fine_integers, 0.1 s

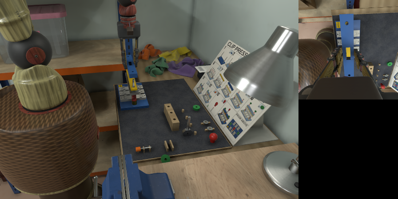R 363 192 153, 0 -1 -100, 100 4 0, 33. Camera 309 -720 551, 13 83 -55, 99 -15 0
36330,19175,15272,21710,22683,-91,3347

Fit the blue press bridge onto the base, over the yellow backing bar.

36407,19304,14891,21711,22684,-95,2346
